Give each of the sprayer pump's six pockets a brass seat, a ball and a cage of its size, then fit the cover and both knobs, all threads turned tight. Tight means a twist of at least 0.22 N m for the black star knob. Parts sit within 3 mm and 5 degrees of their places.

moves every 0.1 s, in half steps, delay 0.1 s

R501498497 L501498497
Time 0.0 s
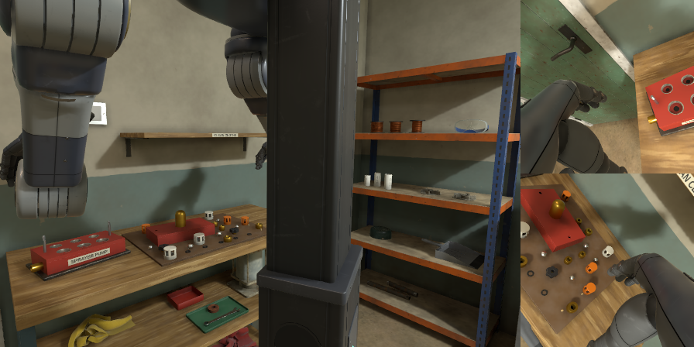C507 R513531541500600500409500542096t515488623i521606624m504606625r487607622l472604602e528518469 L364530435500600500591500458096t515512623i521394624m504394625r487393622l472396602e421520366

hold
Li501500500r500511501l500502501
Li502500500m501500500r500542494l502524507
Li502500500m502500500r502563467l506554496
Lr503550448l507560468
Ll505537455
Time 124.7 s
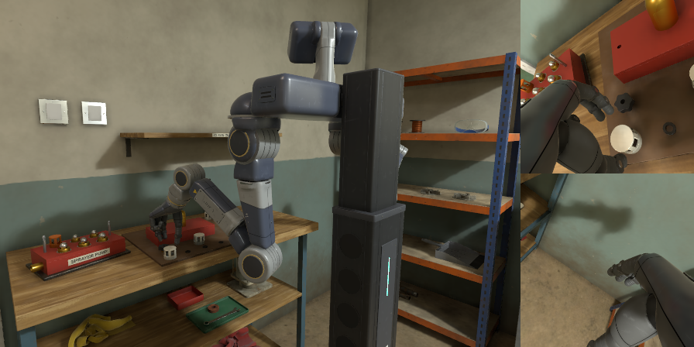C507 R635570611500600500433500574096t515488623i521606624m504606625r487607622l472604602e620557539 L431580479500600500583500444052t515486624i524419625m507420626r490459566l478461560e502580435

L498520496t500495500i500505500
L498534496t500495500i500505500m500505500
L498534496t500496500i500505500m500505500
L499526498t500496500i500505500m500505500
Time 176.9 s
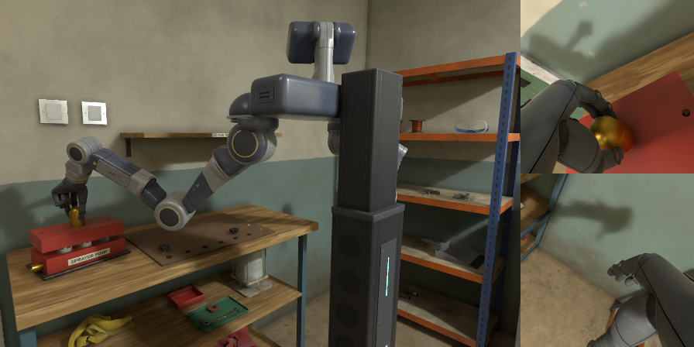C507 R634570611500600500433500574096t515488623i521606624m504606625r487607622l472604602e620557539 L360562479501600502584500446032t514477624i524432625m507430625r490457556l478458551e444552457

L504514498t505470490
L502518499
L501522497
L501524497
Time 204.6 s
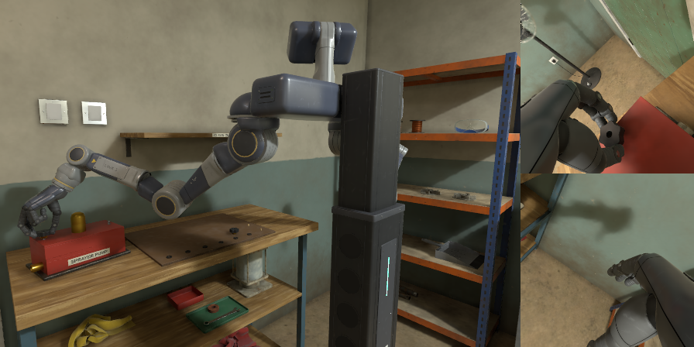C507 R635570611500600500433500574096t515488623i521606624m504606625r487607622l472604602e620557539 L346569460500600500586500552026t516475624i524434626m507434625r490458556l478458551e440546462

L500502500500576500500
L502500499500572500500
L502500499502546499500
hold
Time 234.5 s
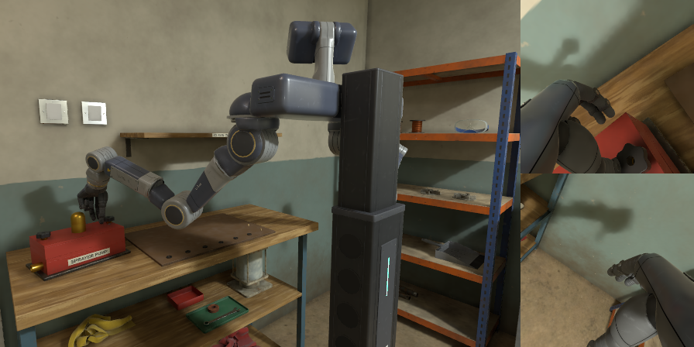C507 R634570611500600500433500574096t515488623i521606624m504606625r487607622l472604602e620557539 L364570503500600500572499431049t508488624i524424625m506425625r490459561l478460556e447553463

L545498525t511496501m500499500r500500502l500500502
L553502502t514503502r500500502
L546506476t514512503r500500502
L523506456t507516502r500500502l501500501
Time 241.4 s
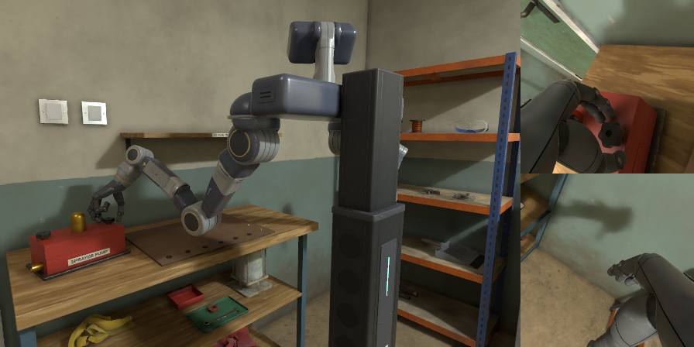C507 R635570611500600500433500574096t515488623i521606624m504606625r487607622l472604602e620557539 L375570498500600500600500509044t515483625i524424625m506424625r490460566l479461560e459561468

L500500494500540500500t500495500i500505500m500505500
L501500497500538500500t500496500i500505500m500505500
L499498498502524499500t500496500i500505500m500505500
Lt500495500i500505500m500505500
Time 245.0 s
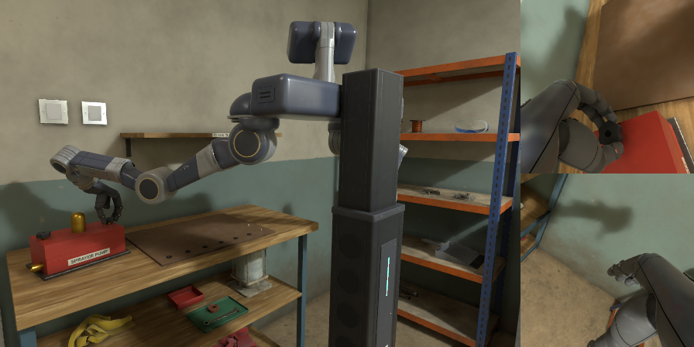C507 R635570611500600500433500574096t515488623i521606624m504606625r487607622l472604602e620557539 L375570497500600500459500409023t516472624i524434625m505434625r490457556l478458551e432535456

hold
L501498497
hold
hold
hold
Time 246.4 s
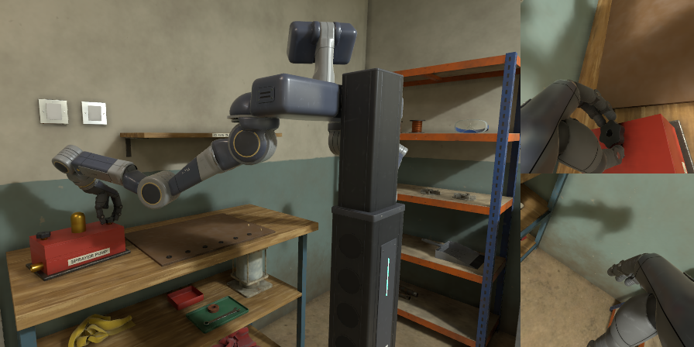C507 R635570611500600500433500574096t515488623i521606624m504606625r487607622l472604602e620557539 L374570498500600500470500405035t515478624i524428625m505427625r490458556l478458552e433538456

L503500497500408500500r500501506l500501504
L502498499500406500500i500501500r500500504l500500503
L502498499500404500500i500501500r500499503l500500502
L502498499500404500500r500500502
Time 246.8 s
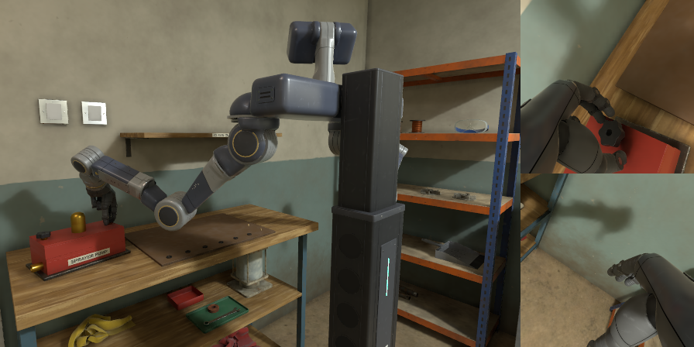C507 R635570611500600500433500574096t515488623i521606624m504606625r487607622l472604602e620557539 L375570497500600500532500405045t515483624i524423625m506423625r490460563l478460556e445554457

L499500498500404500500r500500502l500500501
L499500498500404500500l500500501
L499498498500404500500r500500501
L500498500500408500500
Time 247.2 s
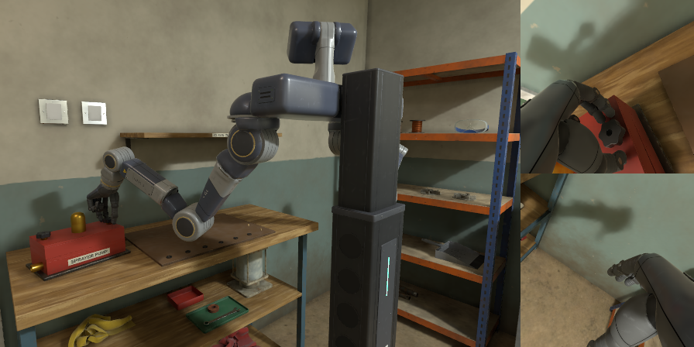C507 R635570611500600500433500574096t515488623i521606624m504606625r487607622l472604602e620557539 L375570497500600500587500450045t515483624i524423625m506423625r490459565l478460558e456562461

L502498499500440500500
L501500497498476501500l501501501
L498500496
hold
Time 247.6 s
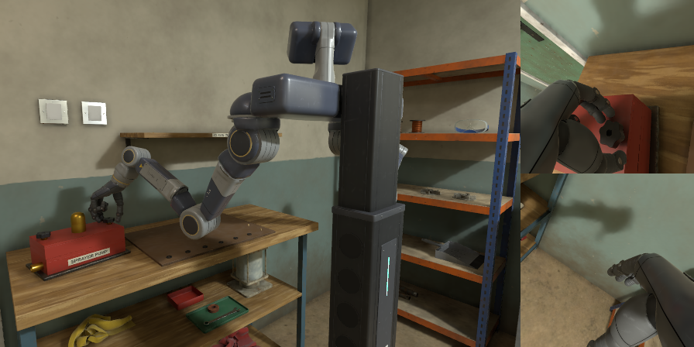C507 R635570611500600500433500574096t515488623i521606624m504606625r487607622l472604602e620557539 L375570498500600500600500493045t515483624i524424625m506423625r490459566l478460559e458562465

Lt500496500i500503500m500503500
Lt500495500i500505500m500505500
Lt500495500i500505500m500505500
Lt500496500i500505500m500505500
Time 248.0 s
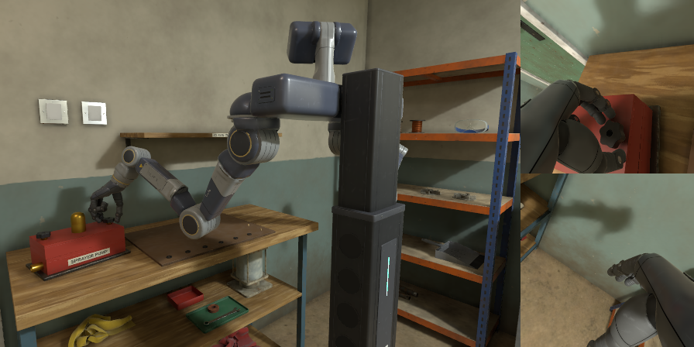C507 R635570611500600500433500574096t515488623i521606624m504606625r487607622l472604602e620557539 L375570497500600499600500493039t515480624i524426625m506426625r490460566l479461559e458562465

Lt500496500i500505500m500505500
Lt500496500i500505500m500505500
Lt500496500i500505500m500505500
Lt499500500i500500499m500505500
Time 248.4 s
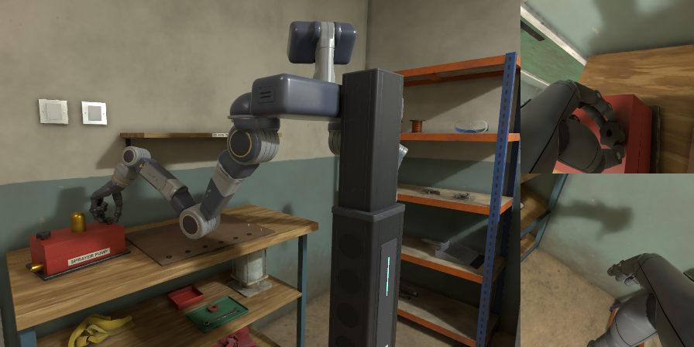C507 R635570611500600500433500574096t515488623i521606624m504606625r487607622l472604602e620557539 L375570498500600499600500493029t516476625i524432626m506433625r490460566l479461559e458562465

Lt501486497i499507498m500506498r500500499l500500499
Lt502471490i498515496m500512494r500500497l500500497
Lt503466487i498517495m499515493l501500497
Lt502471489i498514496m499513494r500500497
Lt502471489i497515495m500515494r500500497l501499498
Ll500500498
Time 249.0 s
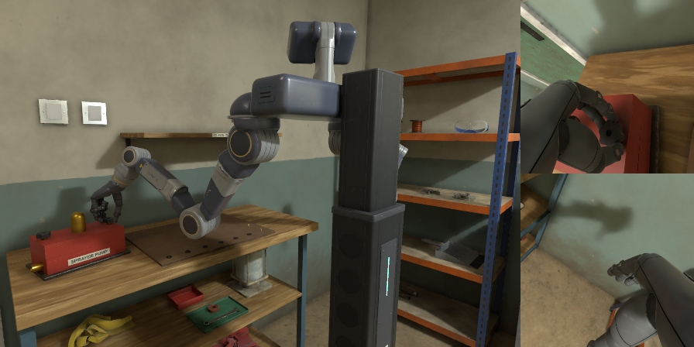C507 R635570611500600500433500574096t515488623i521606624m504606625r487607622l472604602e620557539 L375570498500600499600500493024t516473624i524434625m505434625r490460562l479461556e458562465

Lr500500497l500500498
Ll500500498
Lr500499497l500499498
hold
L500498496502502499500
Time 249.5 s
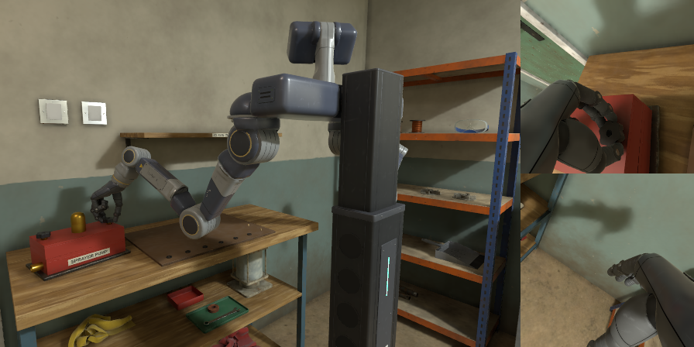C507 R635570611500600500433500574096t515488623i521606624m504606625r487607622l472604602e620557539 L375570498500600499600500493024t516473624i524434625m507434625r490459558l479460553e458562465

L500500496502516499500r499499498l500499499
L499500498500532500500
L501500497500540500500
L501500497500542500500
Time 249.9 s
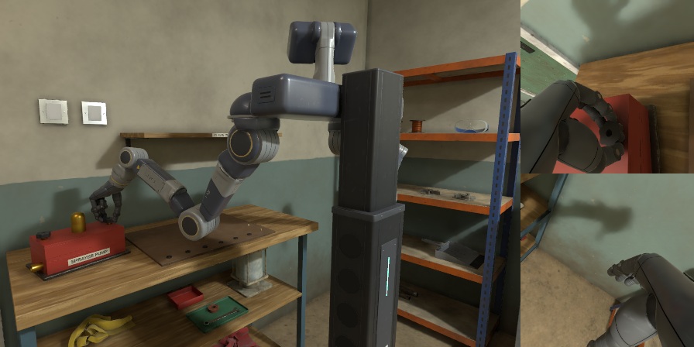C507 R635570611500600500433500574096t515488623i521606624m504606625r487607622l472604602e620557539 L375570498500600500597500477024t516473624i524434625m507434625r490458557l478459552e458562464

L498500496500542500500r500499499l500499499
L498500496500542500500t502469488i498516495m499516493
L501498497502540499500t502467487i498517495
L501498497502540499500t503463485i497519494m499518492
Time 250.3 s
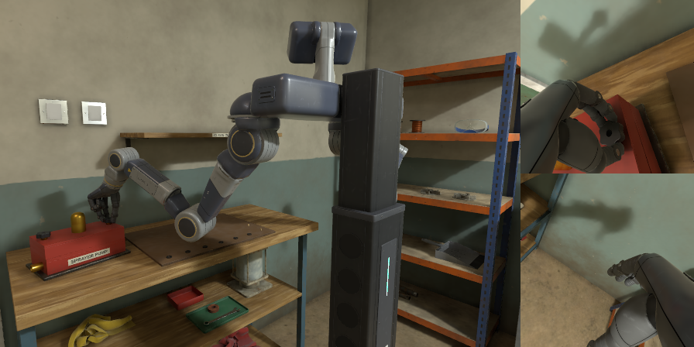C507 R635570611500600500433500574096t515488623i521606624m504606625r487607622l472604602e620557539 L375570498499600500586500448024t516473624i524434625m506434625r490457556l478458551e456562461

L499500498500542500500
L499500498500542500500t502469488i497515495m499516493r500499500
L501500497500542500500t502467487i497516495
L501500497500542500500t502465485i497517494m499517492
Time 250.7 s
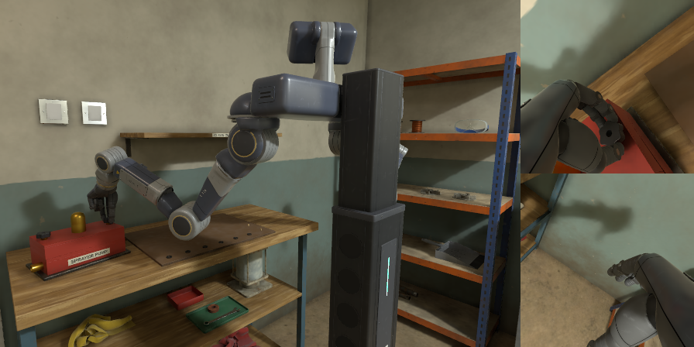C507 R635570611500600500433500574096t515488623i521606624m504606625r487607622l472604602e620557539 L375570498500600500566500424024t516473624i524435625m506435625r490457556l478458551e452560459

L498500496500542500500
L498498496500540500500
L499498498500540500500t502463485i497518494m500518492
L499498498500540500500t503460482i497520493m500520491
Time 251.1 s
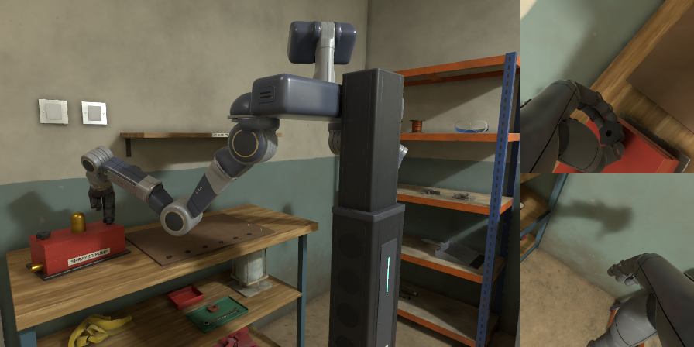C507 R635570611500600500433500574096t515488623i521606624m504606625r487607622l472604602e620557539 L375570498500600500539500408024t516473624i524435625m505435625r490457556l478458551e447556457

L499498498500526500500
hold
hold
L499500498500518500500
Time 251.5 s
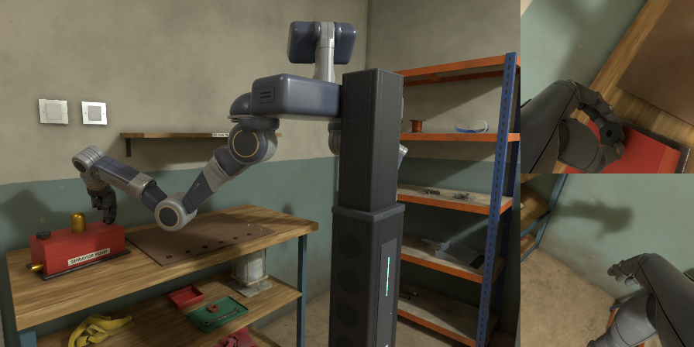C507 R635570611500600500433500574096t515488623i521606624m504606625r487607622l472604602e620557539 L375570498500600500524500403024t516473624i524435625m505435625r490457556l478458551e444553456

L499500498500536500500
L499500498500544500500
L499498498500544500500
L499498498500544500500
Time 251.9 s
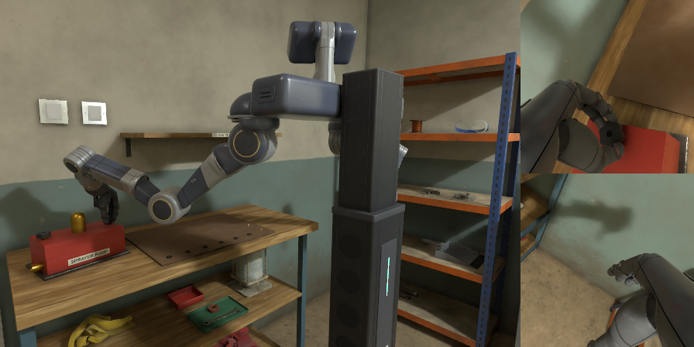C507 R635570611500600500433500574096t515488623i521606624m504606625r487607622l472604602e620557539 L375570497500600500499500400024t517473624i524435625m505435625r490457556l478458551e440548456

L499500498500544500500
L501498497500544500500
L501498497500540500500t501460482
L501498497500526500500
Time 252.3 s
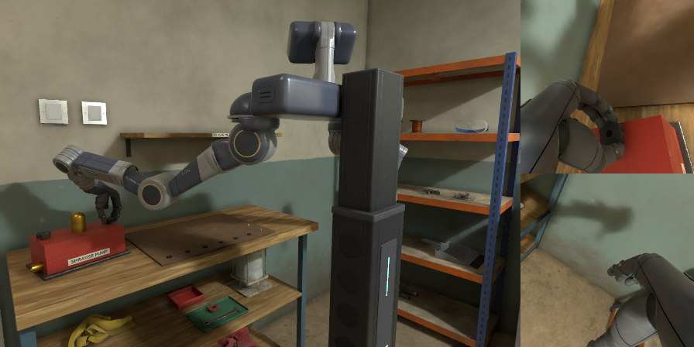C507 R635570611500600500433500574096t515488623i521606624m504606625r487607622l472604602e620557539 L375570497500600500467500406024t517473624i524435625m505435625r490457556l478458551e433539455

hold
hold
hold
hold
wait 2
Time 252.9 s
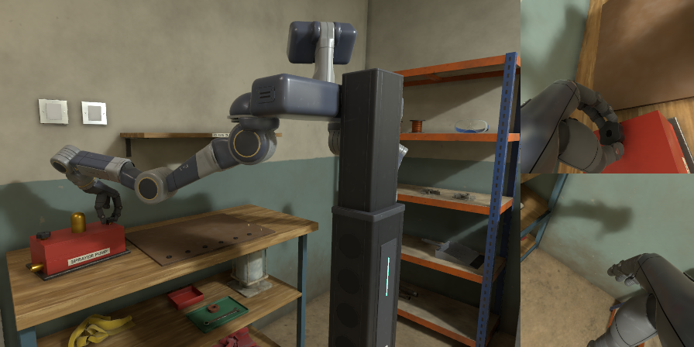C507 R635570611500600500433500574096t515488623i521606624m504606625r487607622l472604602e620557539 L375570497500600500460500408024t516473624i524435625m505435625r490457556l478458551e432534455

hold
L500498500500498500500t500478493i498510497m500510496
L500498500500494500500t501500500i500501500m500501500
L502498499500492500500t500501500i500499500m500499500
L501498497500492500500t500502500i500497500m500497500
L501500497500490500500t500502500i500496500m500496500
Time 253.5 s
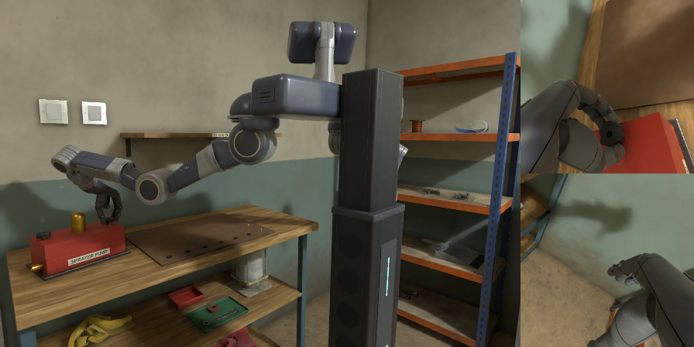C507 R635570611500600500433500574096t515488623i521606624m504606625r487607622l472604602e620557539 L375570498500600500463500407028t516476625i524434626m506434626r490457556l478458551e432536455

L499500498500484500500t500506500i500492500m500492500r500501502l500501501
L501500497500456500500t500508500i499490500m500492500r500500504l501503503
L501500497500426500500t499505500i499494500r500501504l501502506
L503500497500408500500m501498500r500503504l501502505
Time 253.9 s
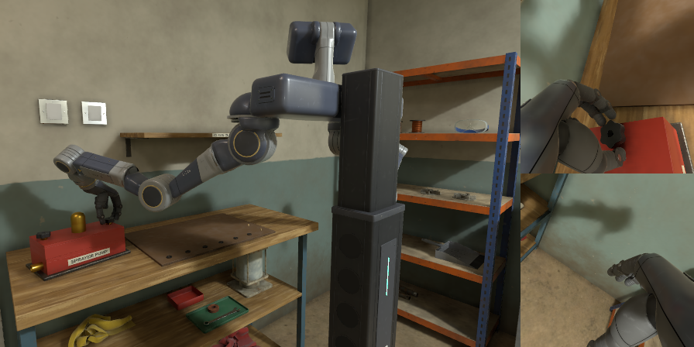C507 R635570611500600500433500574096t515488623i521606624m504606625r487607622l472604602e620557539 L374570498500600500480500402041t516481625i524425626m506426626r490457558l478459552e435542455

L501498497500402500500i500501500r500503504l500500502
L502498499500402500500r500501504l500500502e562558520
L502498499500402500500t500499500r500499503
L500498500500400500500r500500502l501501502
